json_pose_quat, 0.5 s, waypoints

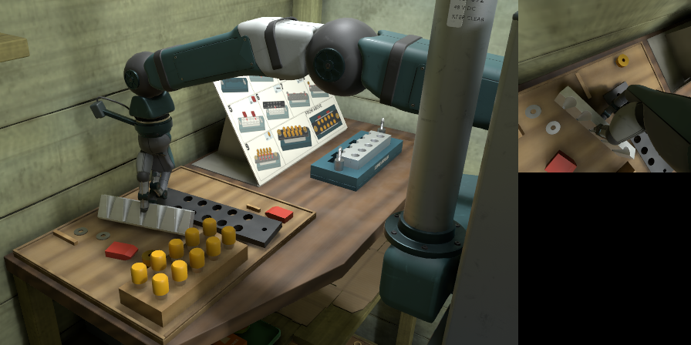R -16 676 46, -57 -24 -79, 76 23 -61, 0, tips 16 39 123, 17 59 125, 7 44 63. Base. Camera -566 45 515, 74 51 -44, 58 -82 1
{"arm": {"position": [-0.016, 0.676, 0.046], "rotation": [0.167, -0.555, -0.765, 0.279], "gripper": 0.000, "thumb": [0.016, 0.039, 0.123], "index": [0.017, 0.059, 0.125], "middle": [0.007, 0.044, 0.063]}, "base": [0.000, 0.000, 0.000]}

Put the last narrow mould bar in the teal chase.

{"arm": {"position": [-0.016, 0.676, 0.052], "rotation": [0.167, -0.555, -0.766, 0.279], "thumb": [0.017, 0.050, 0.118], "index": [0.019, 0.044, 0.119], "middle": [0.007, 0.045, 0.063]}}
